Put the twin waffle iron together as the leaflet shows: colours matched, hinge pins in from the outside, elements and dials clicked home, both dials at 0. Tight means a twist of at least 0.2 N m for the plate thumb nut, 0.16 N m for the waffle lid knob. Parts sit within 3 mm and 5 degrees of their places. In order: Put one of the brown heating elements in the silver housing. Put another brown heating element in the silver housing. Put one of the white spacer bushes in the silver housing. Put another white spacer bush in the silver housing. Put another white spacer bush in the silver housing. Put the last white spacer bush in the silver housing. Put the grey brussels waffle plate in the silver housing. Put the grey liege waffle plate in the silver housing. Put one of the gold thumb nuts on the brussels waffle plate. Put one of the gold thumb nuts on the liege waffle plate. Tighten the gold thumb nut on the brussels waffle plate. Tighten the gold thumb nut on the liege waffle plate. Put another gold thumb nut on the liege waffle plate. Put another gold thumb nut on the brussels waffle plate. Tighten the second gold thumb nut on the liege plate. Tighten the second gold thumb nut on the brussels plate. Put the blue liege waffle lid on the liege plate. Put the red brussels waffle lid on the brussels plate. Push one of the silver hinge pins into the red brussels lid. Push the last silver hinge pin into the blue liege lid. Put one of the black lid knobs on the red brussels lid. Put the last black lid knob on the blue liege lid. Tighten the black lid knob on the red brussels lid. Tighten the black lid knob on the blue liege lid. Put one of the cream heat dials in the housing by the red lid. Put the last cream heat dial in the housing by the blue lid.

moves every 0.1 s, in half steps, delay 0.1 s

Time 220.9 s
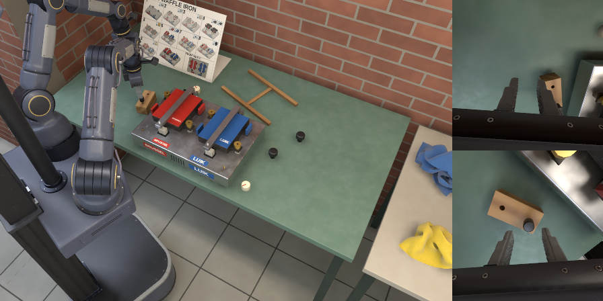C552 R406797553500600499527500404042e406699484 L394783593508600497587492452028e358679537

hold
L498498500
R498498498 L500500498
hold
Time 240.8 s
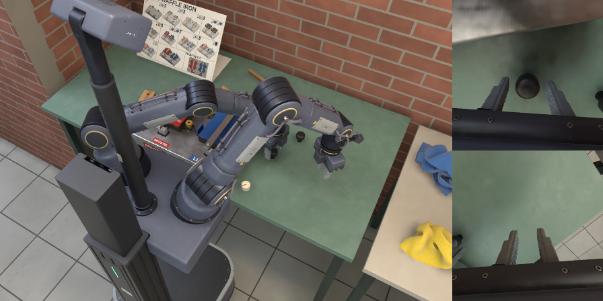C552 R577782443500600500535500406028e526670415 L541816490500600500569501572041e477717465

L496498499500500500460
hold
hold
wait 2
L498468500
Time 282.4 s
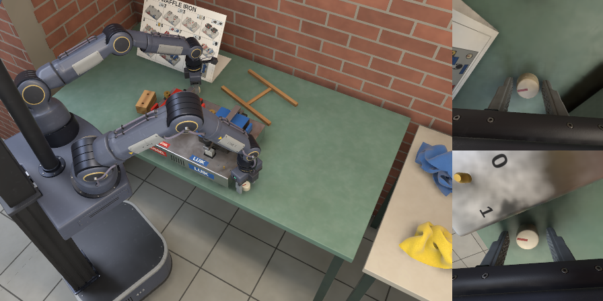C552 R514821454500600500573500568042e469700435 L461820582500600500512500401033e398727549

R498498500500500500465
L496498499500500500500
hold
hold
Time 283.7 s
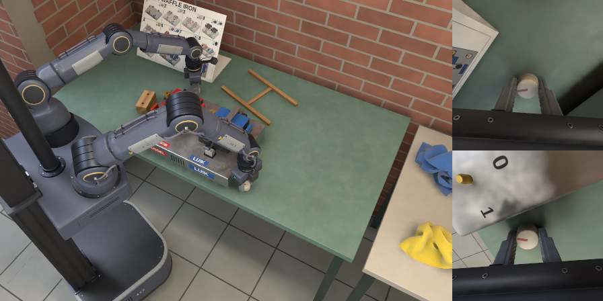C552 R514820454499600500573500568032e469700435 L461820582500600500512500401032e398727549

R496438501500514498500 L498440500
R487420503500540500500e463450512 L496406499
R480420508500568502500e459448522 L491390492500502500500
R477434511500586502500 L482388472500510500500
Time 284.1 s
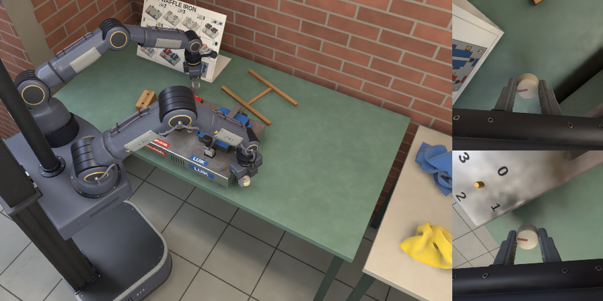C552 R512808455500600500586500551032e461689436 L461806581500600500512500401032e395715548

R478456510500590500500 L466404448500518502500
R476472509500590500500 L453428424500526502500
R475476511500590500500 L442448408500532500500
R475478511500592502500 L436466398500534500500
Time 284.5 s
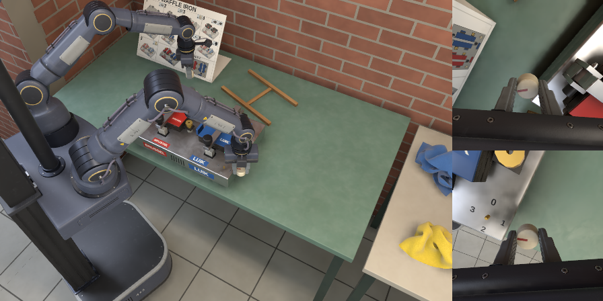C552 R508799457500600500599500487032e455683441 L453788569500600501497501400032e385693541

R475480511500590502500 L433478400500534502500
R477480511500590500500 L434484398498536502500
R477480511500592500500 L434484396498536502500
R475480511500592500500e470488536 L434484396500536500500
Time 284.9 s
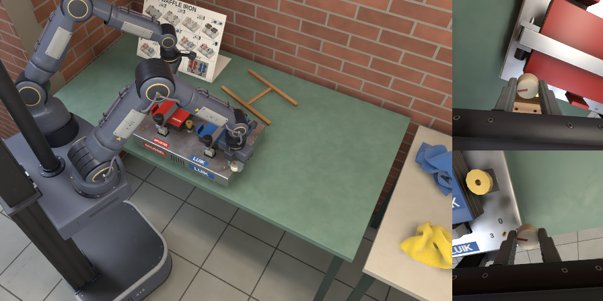C552 R503795460500600500569500427032e449679447 L440783547500600500471500404032e374679534

R476480509500590500500 L436486396500536500500
R476478509500588500500 L436490396500536502500
R478480510500588500500 L434494396500536502500
R482484508500572502500 L437508401500534500500
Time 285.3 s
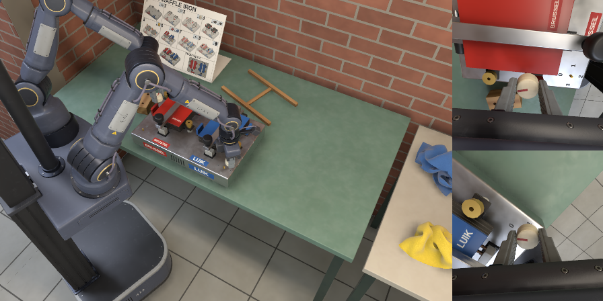C552 R498791462500600500509500400032e442677453 L427781524500600501446501416032e365671527

R484488507500556502500 L442524408498532500500
R491492504500530500500 L459538434498522502500
L478540467500512502500e527506481
L491528486
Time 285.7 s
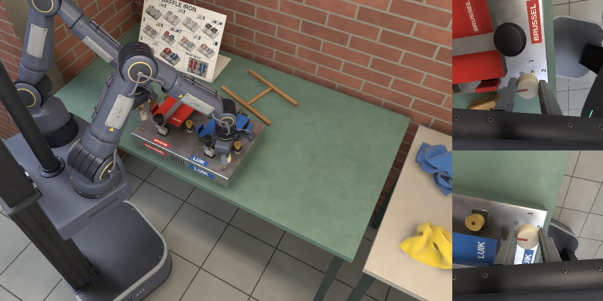C552 R496789463500600500475500403032e440676456 L417787508500600500431500428032e367671522

R498498498500500500500
R496498499
hold
hold
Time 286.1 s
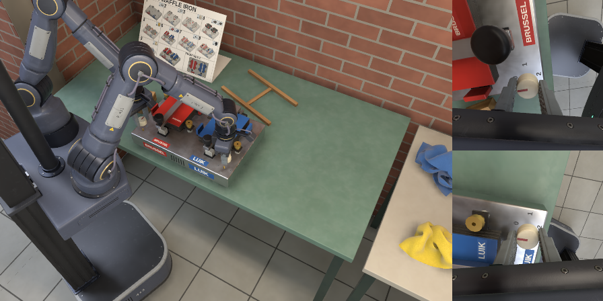C552 R496789463500600500475500403032e440676456 L416789507499600500430500429032e368671521

R498498500
R496510501 L495510503
R489530502 L490528508498500498500
R487542503 L487540512
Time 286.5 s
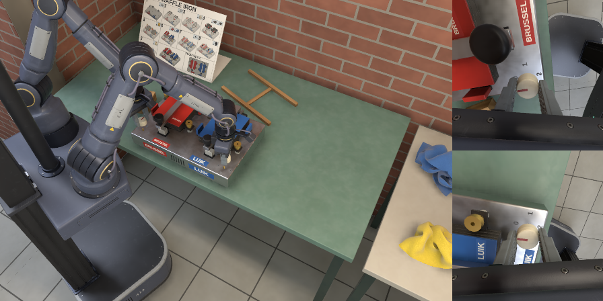C552 R495792463499600500475500403032e441677457 L415792507500600500430500429032e369672522

R489542504498500498500 L490542510
R492538500 L495538505
R494532499 L496532501
R498522500 L496522499
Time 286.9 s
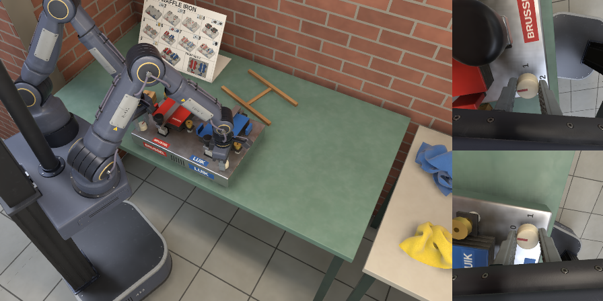C552 R494801464500600499475500403032e445681459 L414801509500600500430500429032e375675522

R498510500 L498510500
hold
hold
hold
R498508500 L498508500
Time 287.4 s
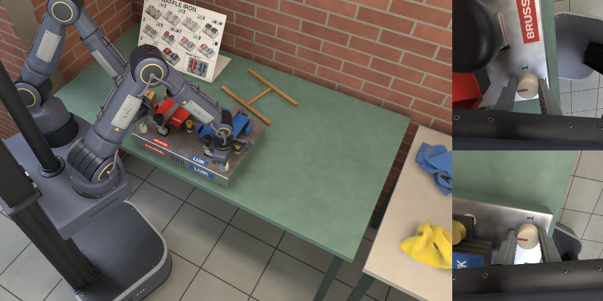C552 R494802463500600500475500403032e445682460 L414802509500600500430500429032e376676522

R498516500 L498516500
R498512500 L498514500
hold
hold
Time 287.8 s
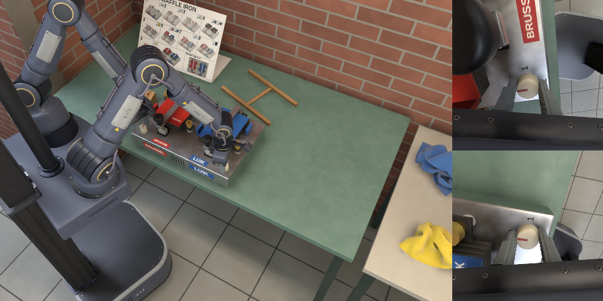C552 R494803464501600500475500403032e446682460 L414803509500600500430500429032e377676521

R498502500 L498504500
R498496500 L498496500
R498494500 L498494500
hold
hold
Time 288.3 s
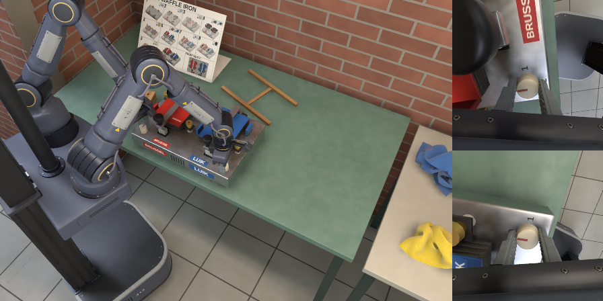C552 R494803464500600500475500403032e446682460 L414803509500600500430500429032e377676521

R498494500500500500513 L498494500500498500513
hold
hold
hold
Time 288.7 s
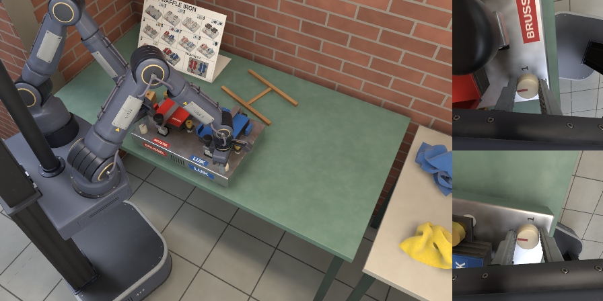C552 R494803464501600500475500403045e446682459 L414803509500600500430500428039e377676521

L498496500500500500500
hold
hold
hold
R498458500 L496460499
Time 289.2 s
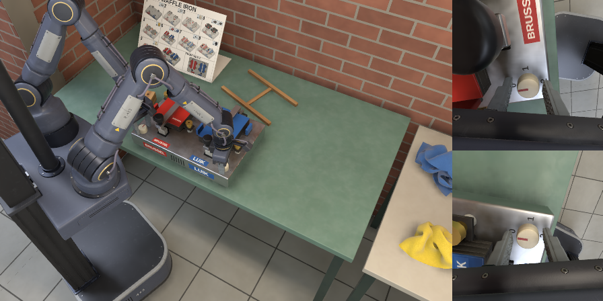C552 R494803464500600500475500403045e446682459 L415802509500600500430500428045e376676521

R498420500500498500500e456462486 L496424499500496500500
R496404501500484500500 L496416499500484498500
R496408501500466500500 L496428499500468500500
R498398500500446500500 L500426500500448502500
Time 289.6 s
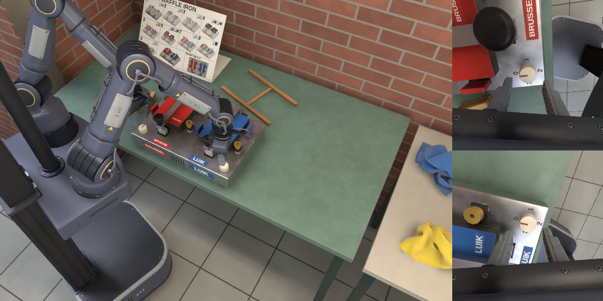C552 R494785464500600500487500401045e436673453 L414786509501600500439500421045e364669522

R498386500498432500500 L500416500500432500500
R496400499498438500500 L496416499500426500500
R496430499500454502500 L496424501500430500500
R498464500500474502500 L498438502498442500500
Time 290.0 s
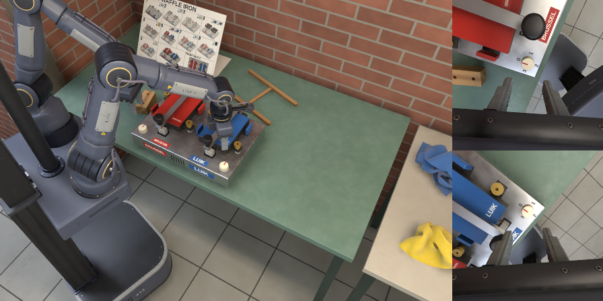C552 R494764464500600500530500405045e429667441 L414769509501600500487500401045e352664518

R500488500 L498454500498458500500
L498476500500478500500
hold
R496498499
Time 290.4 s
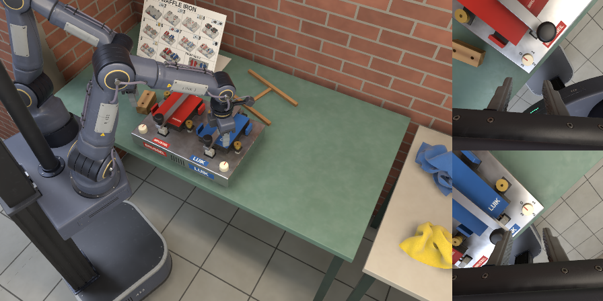C552 R494763464500600500534500406045e429666440 L414763509501600500507500400045e348663517

hold
hold
hold
hold
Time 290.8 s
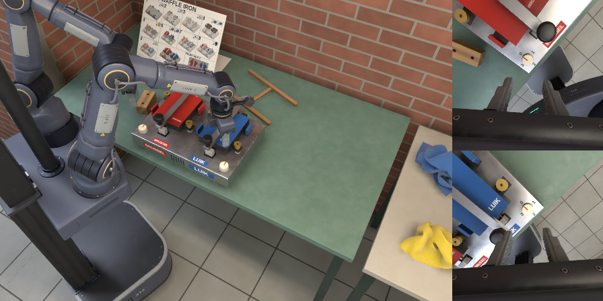C552 R494763464500600500533500406045e429666440 L414763509501600500507500400045e348663517

hold
hold
hold
hold
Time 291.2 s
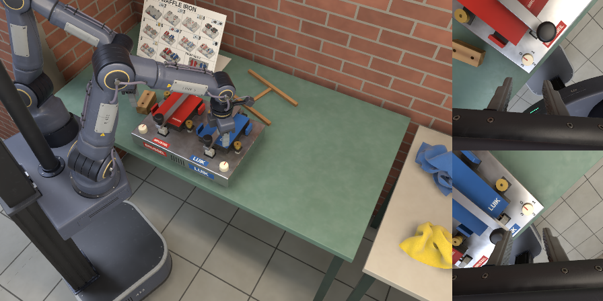C552 R494763464500600500533500406045e429666440 L414763509501600500506500400045e348663517

done
